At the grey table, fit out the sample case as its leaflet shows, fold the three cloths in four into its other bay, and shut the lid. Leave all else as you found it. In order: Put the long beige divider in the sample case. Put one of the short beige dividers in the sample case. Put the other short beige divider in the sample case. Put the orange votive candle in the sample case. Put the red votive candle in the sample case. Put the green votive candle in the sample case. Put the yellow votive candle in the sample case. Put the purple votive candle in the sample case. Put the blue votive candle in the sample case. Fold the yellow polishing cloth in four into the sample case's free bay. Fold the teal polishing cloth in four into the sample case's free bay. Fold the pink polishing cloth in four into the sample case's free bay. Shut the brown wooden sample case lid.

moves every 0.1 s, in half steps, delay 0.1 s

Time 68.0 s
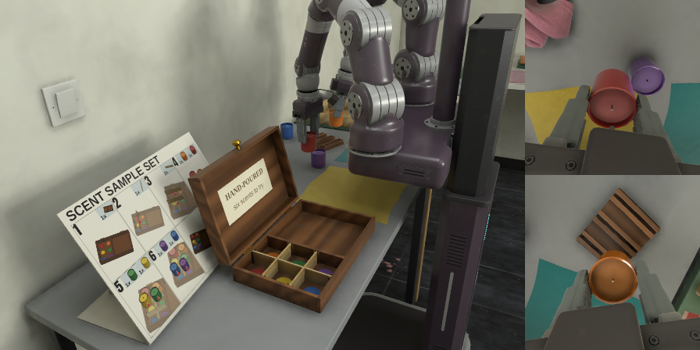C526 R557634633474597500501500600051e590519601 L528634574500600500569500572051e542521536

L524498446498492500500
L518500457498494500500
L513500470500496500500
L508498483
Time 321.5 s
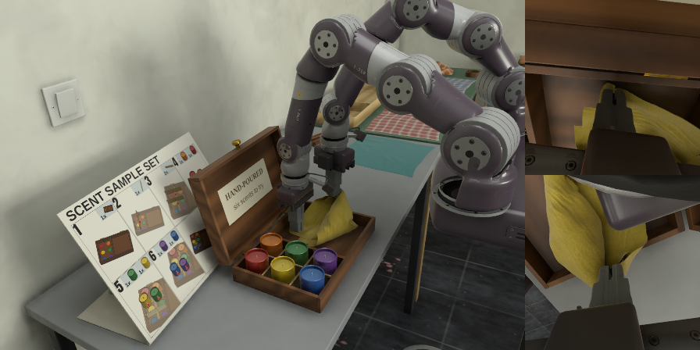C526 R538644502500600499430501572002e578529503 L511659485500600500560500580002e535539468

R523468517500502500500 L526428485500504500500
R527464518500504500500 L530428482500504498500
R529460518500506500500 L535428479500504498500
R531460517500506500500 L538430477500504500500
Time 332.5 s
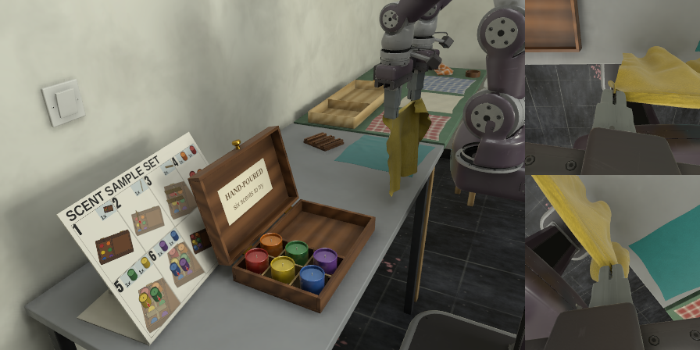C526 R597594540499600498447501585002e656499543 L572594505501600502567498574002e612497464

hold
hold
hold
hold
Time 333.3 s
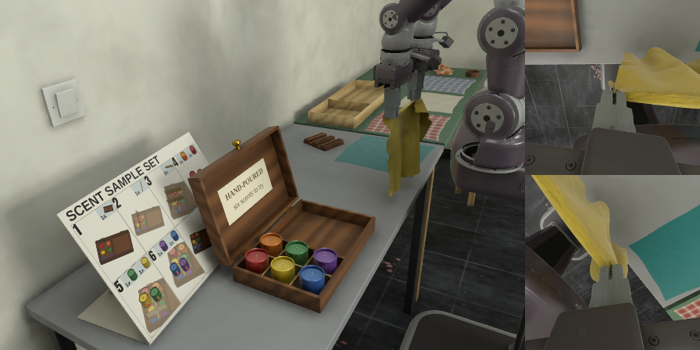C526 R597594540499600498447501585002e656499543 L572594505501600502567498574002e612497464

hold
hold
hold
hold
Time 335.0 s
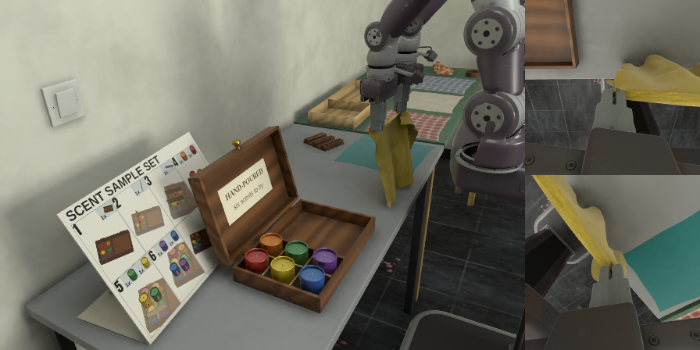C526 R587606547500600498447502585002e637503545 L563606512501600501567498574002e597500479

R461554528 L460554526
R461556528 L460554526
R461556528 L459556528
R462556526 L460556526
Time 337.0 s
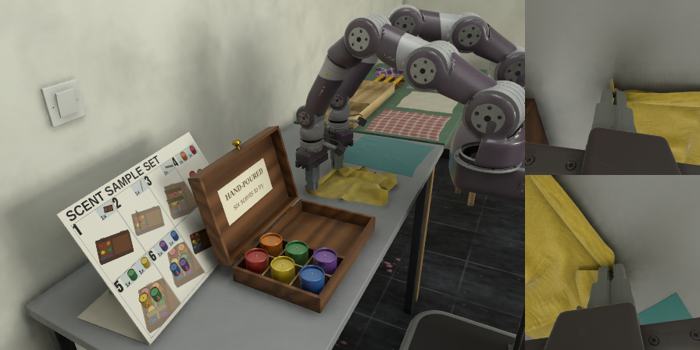C526 R550660572499600499446501584015e593548562 L526660537501600501567499574015e558546510

R490502506 L492502507
R493498505 L492498507
R498484502 L498484502
R504468499 L503468497
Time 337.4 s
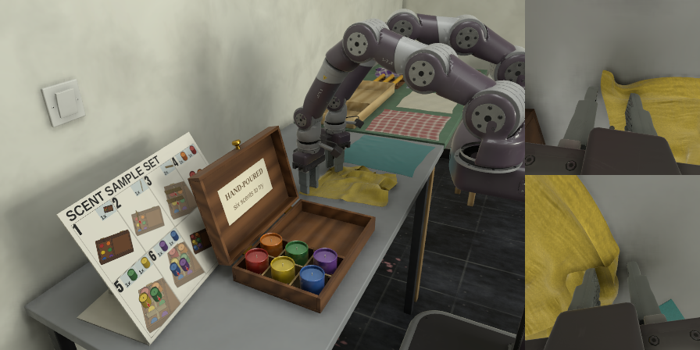C526 R548661573500600498446501584034e592549562 L524660538501600501567499574034e557547510

R511454494 L510454492
R520448492500500500503 L515448487
R531454490 L523454478
R541464490 L527464469
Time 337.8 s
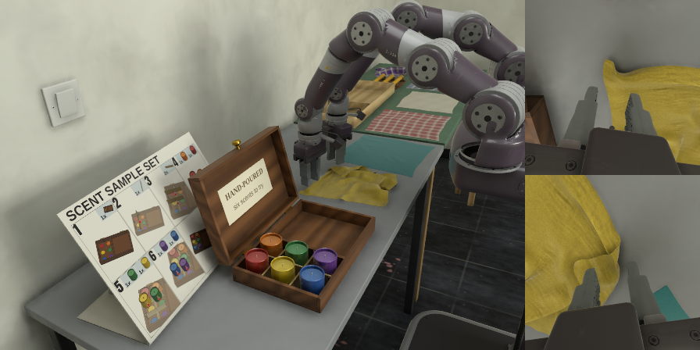C526 R550653573499600498446501584037e595542561 L525652537500600501567499574034e560540508

R545474489 L528474467
R541480490 L525480469
R532486493 L522486476
R524490495 L516488483
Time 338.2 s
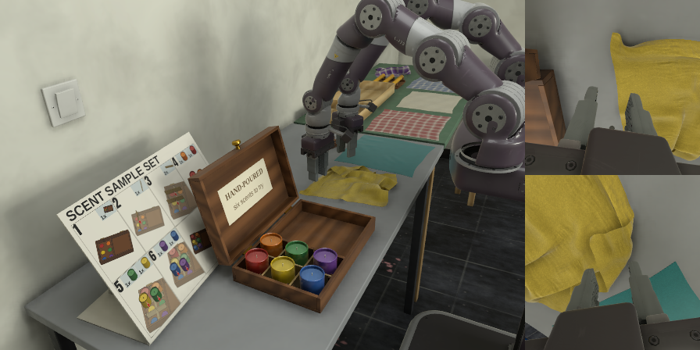C526 R558647571499600499446501584037e601534560 L531646531500600502567499574034e563532504

R515494497 L508494490
hold
L502498498
hold
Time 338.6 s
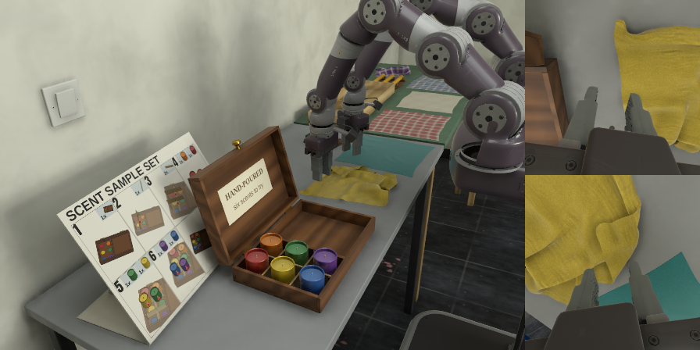C526 R561645570499600498446501584037e602531560 L533645528500600501567499574034e564530503

hold
hold
R500498498
hold
hold
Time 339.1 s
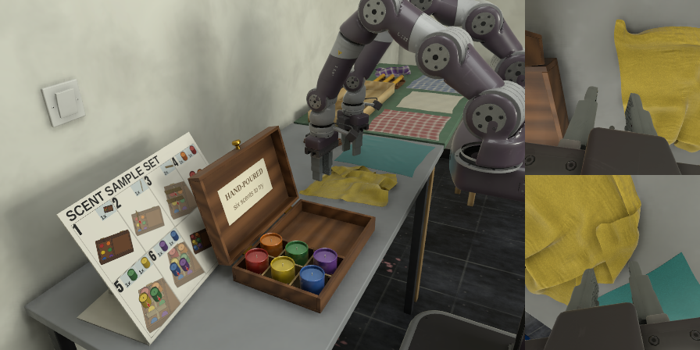C526 R561645570500600498446501584037e602532560 L533645528501600501567499574034e564530503

hold
R507498497500498500500 L507498497500492500500
R511498496500494500500 L511498494500484500500
R515498495500490500500 L516498491500476500500
R519500496500486500500 L521498490500470500500
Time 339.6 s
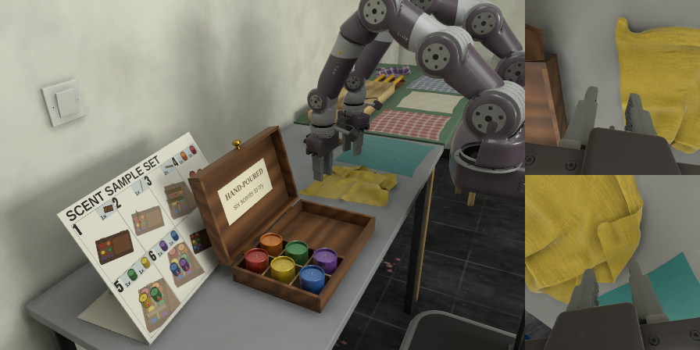C526 R562645570500600498445501583037e603531560 L533645528501600501563499578034e564529503

R522500494500484500500 L524498491500466500500
R524500495500484500500 L525500489500464500500
R522498494500484500500 L525498489500462500500
R522498494500484500500 L525498489500462500500
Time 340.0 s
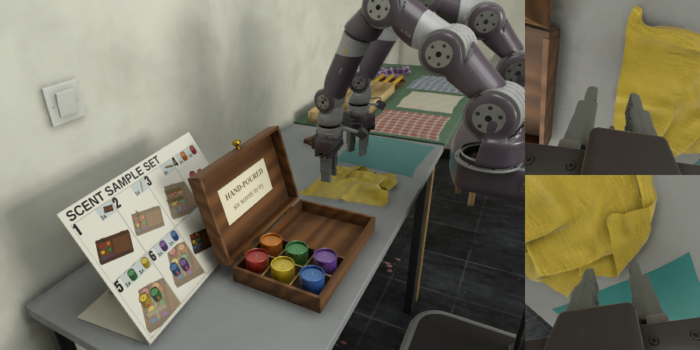C526 R566646569500600498436501577037e604530559 L538645526500600501543499590034e566527503

R524500495500484500500 L525498487500464500500
R524500495500484500500 L523500487500464498500
R522500494500484500500 L523500489500464498500
R522500494500484500500 L525498489500464500500
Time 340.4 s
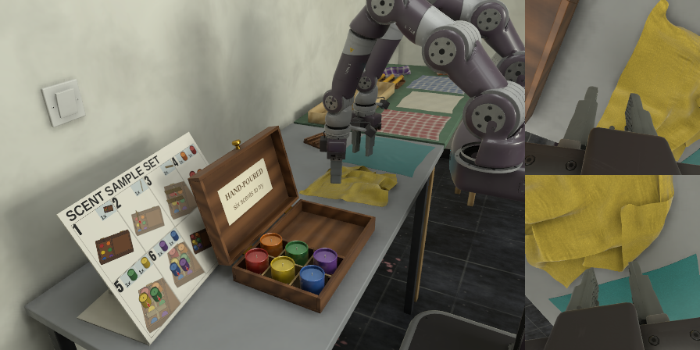C526 R571646568500600498427501568037e606528559 L543645523500600501513499599034e569525502

R522498494502484500500 L525498489500464500500
R522498494502484500500 L525498489500464500500
R522500494500484500500 L525498487500464500500
R522500494500484500500 L525498487500464500500
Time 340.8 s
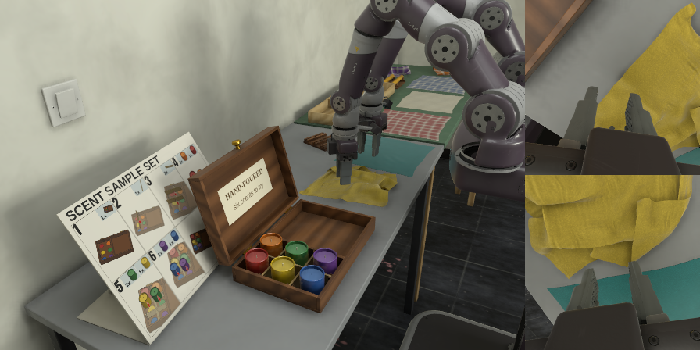C526 R575646567500600499419500559037e608526558 L548645521499600501487499599034e571523502

R524500495500484500500 L525500489500464498500
R522502492500484500500 L524500491500464500500
R522504492500484500500e496496501 L526504491498464500500e506498499
R518506492500484500500 L528508494500464500500e509502506
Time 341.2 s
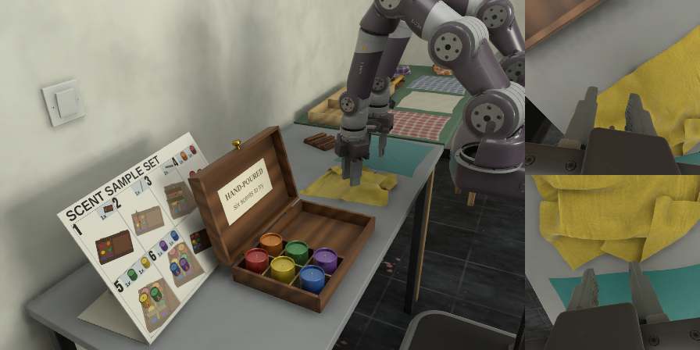C526 R579646566500600498413501550037e609526558 L553645519499600501464499593034e572522502

R518512492500486500500 L528512494500464500500e504508509
R518514492500486500500 L530514494500464500500e504508511
R519514490500484500500 L531516497500464500500e505510513
R519512490500484500500 L531516499500464500500e505510513
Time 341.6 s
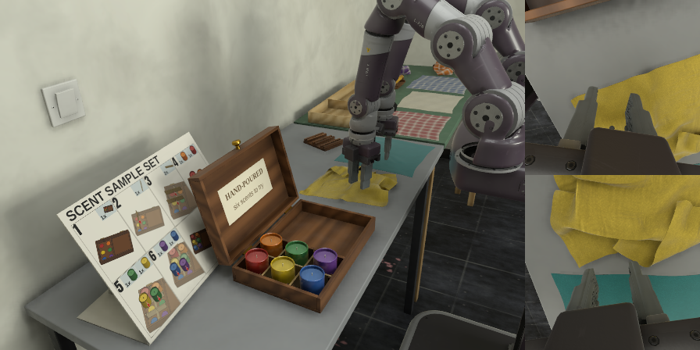C526 R583649564500600498408501540037e608526558 L558648518499600500441499581034e574523503

R519512490500484500500 L529514496500464500500e505510513
R517514489500484500500 L530514494500464500500e505510513
R517514489500484500500e494508499 L529516496500464500500e508512512
R516516491500486500500 L531518497500464498500
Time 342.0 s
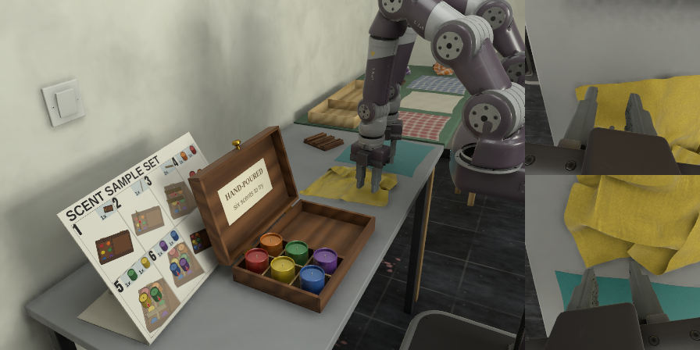C526 R586652562500600498404501529037e607527557 L564651518499600500422499562034e575525507

R516524491500488500500 L529524500502468500500
R512534490500490500500 L524534501500474500500
R506540493500494500500 L516542503500486500500
R501540494 L509542504500494502500
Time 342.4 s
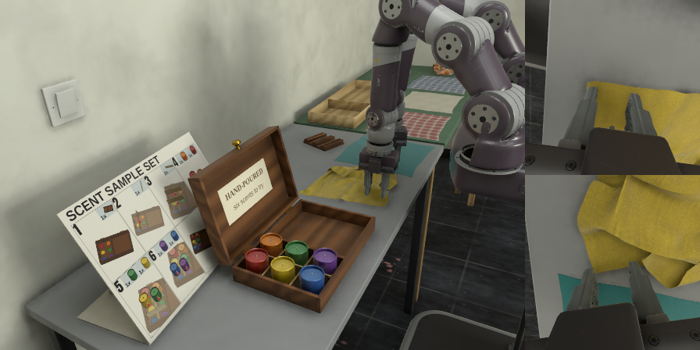C526 R589658560501600498402501519037e603533557 L570658518500600500409500541034e576532512

R499532496 L505534503
R501522496 L503522503
R500510498500500500497 L503508503e528516463
R502508498500498500496 L502506500e529514461
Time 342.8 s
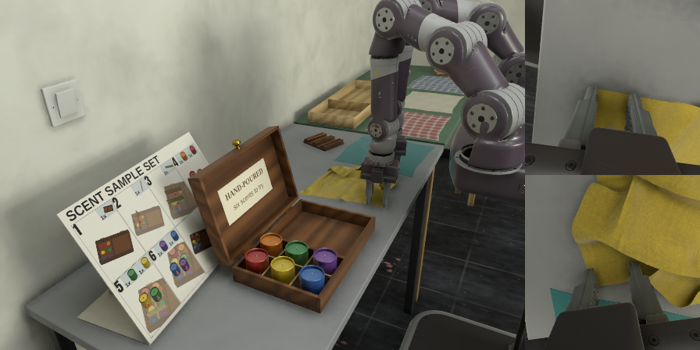C526 R589664560500600498402501519037e601537557 L571663519499600500408499540034e575536515

R500508500 Le531512460
Le531512460
Le531512460
Le531512462
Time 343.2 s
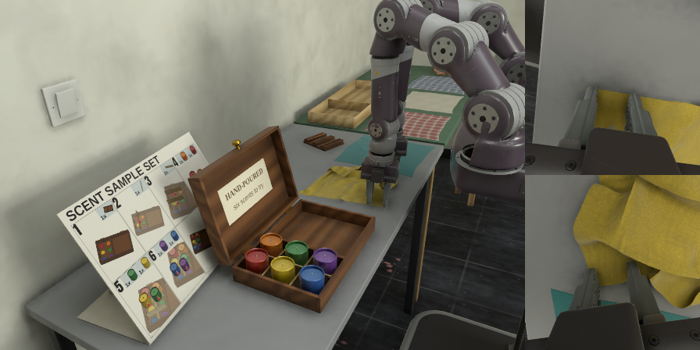C526 R589664559500600499402500518033e601537557 L571663519499600500409499540034e575536515

Le531512462
R500508500500500500503 Le531512462
Le531512462
Le531512462
hold
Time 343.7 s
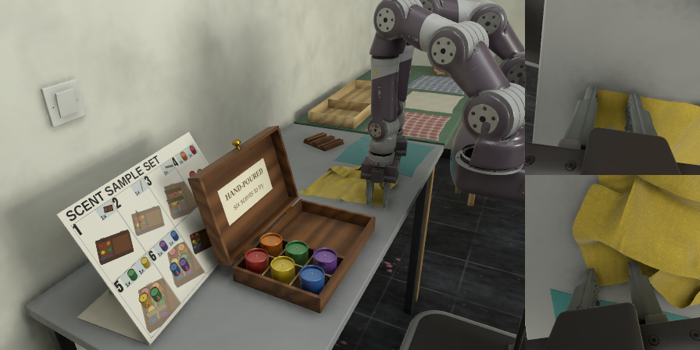C526 R589664559500600499402500518036e601537557 L571663519499600500409500540034e575536515

hold
R502508500498500500490 L500506500500500500493
R502508500498500500490
R500508500 L500506502502500502500
R500508500500500500503
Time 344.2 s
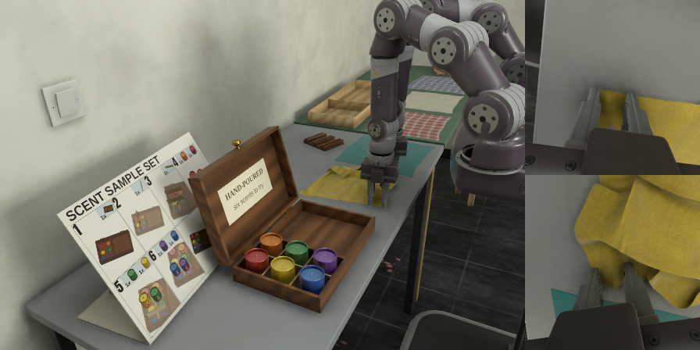C526 R589664559500600498402500518026e602537557 L571663519500600500409500540027e575536515

R500508500500500498494 L500506500502500502492
R500508500500502498490
R500508500500502500490
R500508500498500500490 L500506500500500500500
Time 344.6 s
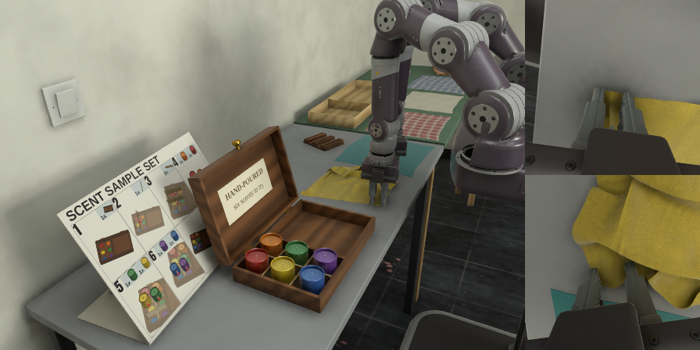C526 R589664559500600499402501519029e601537557 L571663519499600500408499540020e575536515

hold
hold
R502508500500500500494 L500506500500500502493
hold
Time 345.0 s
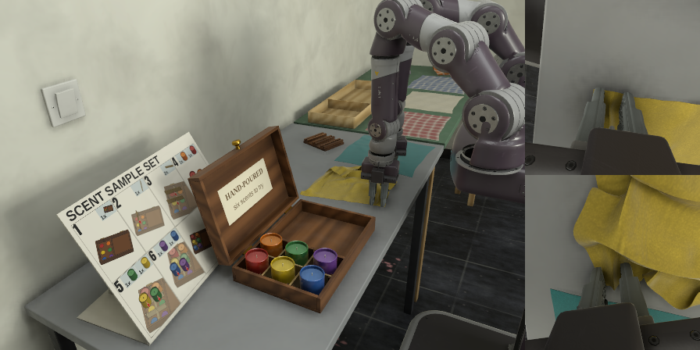C526 R589664559500600499402501519019e601537557 L571663519500600500408500540020e575536515

hold
hold
R500508500500500498494 L500506502502500500495
hold
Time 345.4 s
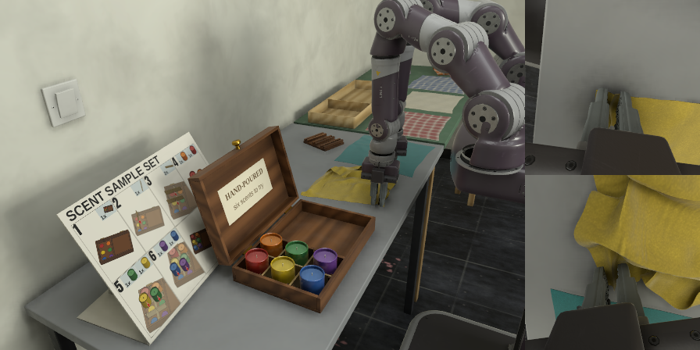C526 R589664559500600499402500519014e601537557 L571663519499600500408499540013e575536515

R500508500498500500495 L498506500500500500495
hold
L500506500
hold
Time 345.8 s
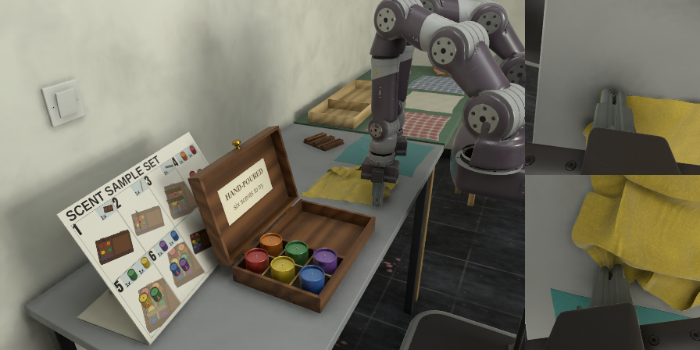C526 R589664559500600499402500518002e601537557 L571663519499600500408499540002e575536515

hold
hold
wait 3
R500496500500504500500 L496494499499502496500
R500480502500506500500 L495478497496502491500
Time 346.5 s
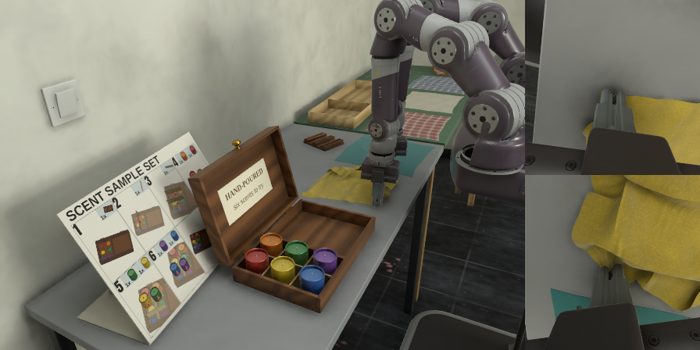C526 R589664559500600499402500519002e602537558 L571663519499600500408500540002e575536515

R494454507500510500500 L489454496494502482500
R496436507500514500500e510470500 L487434493492502478500e507462440
R492428510500518500500e533444499 L478426497494504482500e508478461
R485426513500518500500 L465424499495506493500e507458459
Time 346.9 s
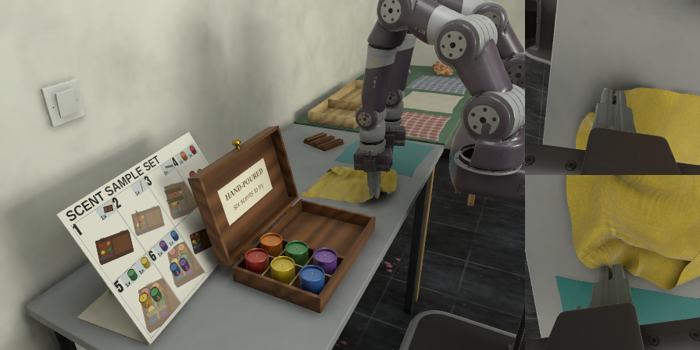C526 R588654561500600498404500527002e604530558 L568653518511599495410512542002e576530507

R474426517502516502500 L456426505500506502500e510454465
R469428520502516502500 L451428508502506509500e513460466
R467430520502516502500 L449430509504508511500e515464467
R468432518502516502500 L449432509506508511500
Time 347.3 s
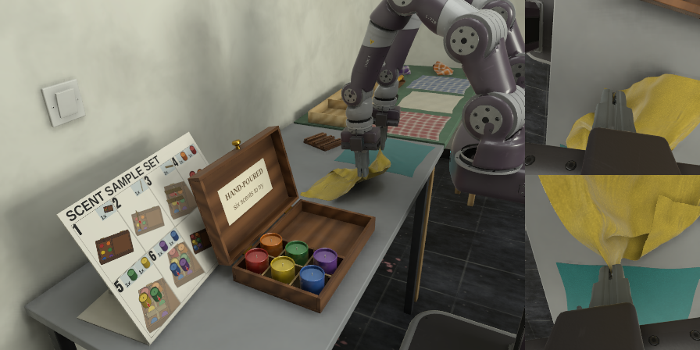C526 R581637565498600499408498540002e615518557 L557636520508600496412509546002e579519497

R468432518502516502500 L448432511506506511500
R465432519503514505500 L448432511506506511500
R460432522505512507500 L446432515507506514500
R458436524505510507500 L445434517507504514500
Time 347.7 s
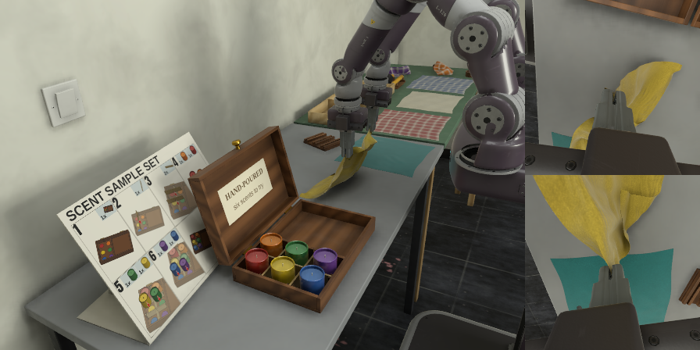C526 R574624569495600501412495548002e619513556 L547624522501600500413501550002e581515492

R453438527506506510500 L444436521509502516500
R449438528508502512500 L444438523509502516500
R447440525507500514500 L444442523511500517500
R450444524507500514500 L446446521511500517500
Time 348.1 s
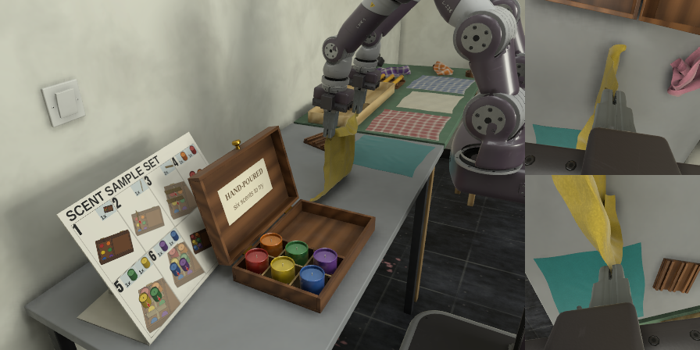C526 R562610575487599506415486551002e623510555 L534609527488599507415486551002e584510488

R457452521506500511500 L455452519509500514500
R465460519506500510500 L462458516506500511500
R474470515505500507500 L471468512504500509500
R482478508503500505500 L482478508505500507500
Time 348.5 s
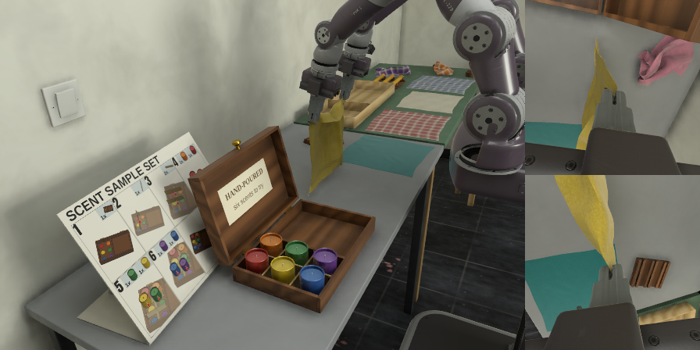C526 R554601579480598510416478550002e623510556 L525601530480597512417477550002e584510487

R491488504 L491488504
hold
hold
hold
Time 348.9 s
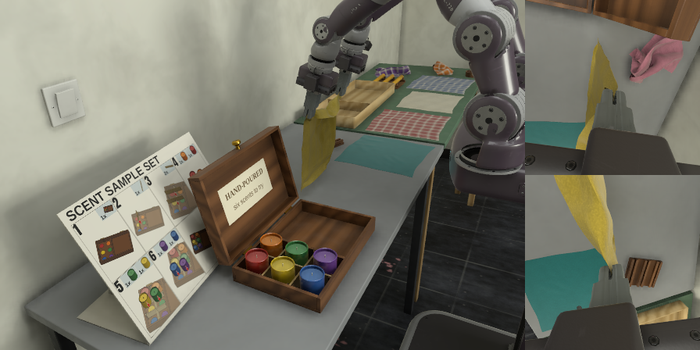C526 R553600580480597511416477550002e623510556 L523599531478597513417475550002e584509486

hold
hold
L505500497
R502498498
